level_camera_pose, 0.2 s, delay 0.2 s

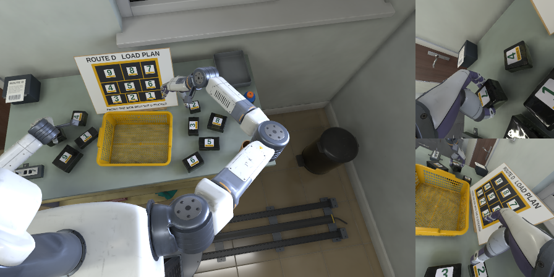R -130 916 520, -14 98 -10, -91 -9 41, 93, tips 15 -8 124, 23 99 126, 6 102 125, -10 41 66, -21 39 60. L -658 993 394, -27 95 -17, 51 -1 -86, 55, tips 15 -11 124, 24 -81 125, 7 -81 125, -10 -42 56, -22 -41 51. Base. Camera 1052, 1 93 36, 100 -1 0
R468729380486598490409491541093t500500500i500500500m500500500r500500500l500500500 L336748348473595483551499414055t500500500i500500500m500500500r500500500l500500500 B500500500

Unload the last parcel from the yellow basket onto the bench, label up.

R475735383492600501401492513093t500499500i500502500r500500499 L335755348473595483551499414040t502473495i499514498m500513497r500500501
